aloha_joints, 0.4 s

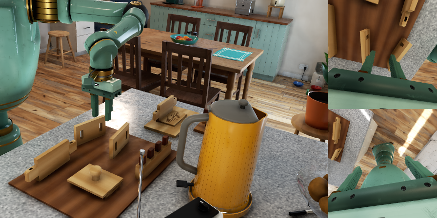R joints 136 19 -91 94 -92 123 -144, 345 -44 447, 0 0 -100, 0 -100 0, 110. L joints 96 78 -103 111 116 -96 24, 385 413 124, -1 0 -100, -62 -78 0, 36. Torso joints 426. Base. Camera 1275 375 568, -88 23 -42, 22 97 8
[1.679, 1.370, -1.800, 1.940, 2.023, -1.683, 0.413, 0.33, 2.368, 0.330, -1.585, 1.645, -1.598, 2.152, -2.520, 1.00, 0.426, 0.000, 0.000, 0.000]

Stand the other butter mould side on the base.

[1.704, 1.011, -1.849, 1.760, 2.054, -1.623, 0.565, 0.36, 2.365, 0.332, -1.584, 1.647, -1.598, 2.149, -2.518, 1.00, 0.427, 0.000, 0.000, 0.000]
